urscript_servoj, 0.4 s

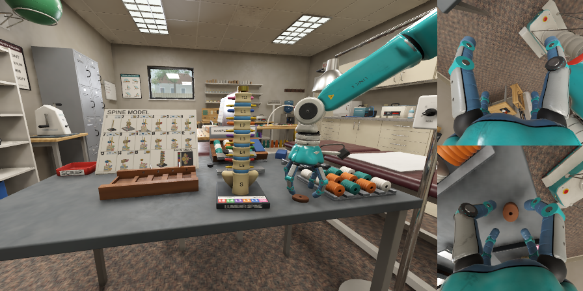R joints 100 81 -123 99 -74 53 115, 445 -452 38, 0 0 -100, -2 100 0, 63, tips 0 -38 123, 39 0 123, 0 38 123, -38 0 123. L joints 98 77 -57 119 -62 104 -20, 361 259 308, 0 0 -100, 0 -100 0, 126, tips 0 73 123, 73 0 123, 0 -73 123, -73 0 123. Torso joints 342. Base. Head -27 11. Camera 161 -42 247, 88 -44 -19, -45 -89 0
servoj([1.7425, 1.4209, -2.1507, 1.7247, -1.2920, 0.9271, 2.0069]) # right
rq_move(127) # right
set_thumb([0.000, -0.038, 0.123]) # right
set_index([0.039, 0.000, 0.123]) # right
set_middle([0.000, 0.038, 0.123]) # right
set_ring([-0.038, 0.000, 0.123]) # right
servoj([1.7026, 1.3366, -0.9973, 2.0768, -1.0811, 1.8144, -0.3551]) # left
rq_move(0) # left
set_thumb([0.000, 0.073, 0.123]) # left
set_index([0.073, 0.000, 0.123]) # left
set_middle([0.000, -0.073, 0.123]) # left
set_ring([-0.073, 0.000, 0.123]) # left
set_torso([0.342])
set_base([0.000, 0.000, 0.0000])
set_head([-0.4659, 0.1928])

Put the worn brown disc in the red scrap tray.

servoj([1.6901, 1.3763, -2.1699, 1.7102, -1.3217, 0.8547, 2.0255]) # right
rq_move(153) # right
set_thumb([0.000, -0.033, 0.123]) # right
set_index([0.033, 0.000, 0.123]) # right
set_middle([0.000, 0.034, 0.123]) # right
set_ring([-0.033, 0.000, 0.123]) # right
servoj([1.7014, 1.3374, -0.9974, 2.0777, -1.0817, 1.8135, -0.3556]) # left
set_base([0.000, 0.000, -0.0002])
set_head([-0.4657, 0.1945])
